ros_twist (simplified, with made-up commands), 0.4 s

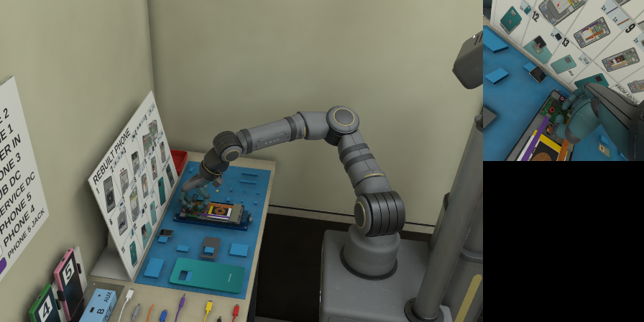R 535 -48 31, -13 14 -98, 99 -8 -14, 5, tips 15 27 90, 15 52 92, 6 37 62. Base. Camera 265 979 928, 12 -81 -57, -99 -16 3

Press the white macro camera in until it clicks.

twist: {linear: {x: 0.004, y: 0.000, z: 0.041}, angular: {x: 0.00, y: 0.00, z: 0.00}}
gripper: {position: 0.008}
thumb: {thumb_x: 0.000, thumb_y: 0.000, thumb_z: 0.000}
index: {index_x: -0.001, index_y: 0.003, index_z: 0.002}
middle: {middle_x: 0.000, middle_y: 0.000, middle_z: 0.000}
cmd_vel: {linear: {x: 0.000, y: 0.000}, angular: {z: 0.000}}
